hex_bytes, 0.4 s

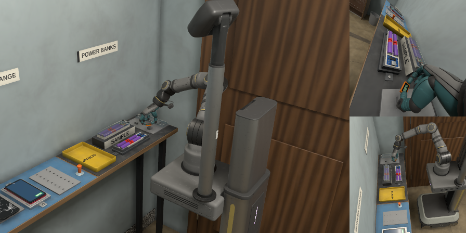R -91 912 1816, 0 100 0, -97 0 -26, 14, tips 14 21 91, 15 57 92, 6 37 55. Base. Camera 953, 2 43 90, 100 -5 0

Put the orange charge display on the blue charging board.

A079457CC8087FED9AFFF800800800800800800800800800800800800
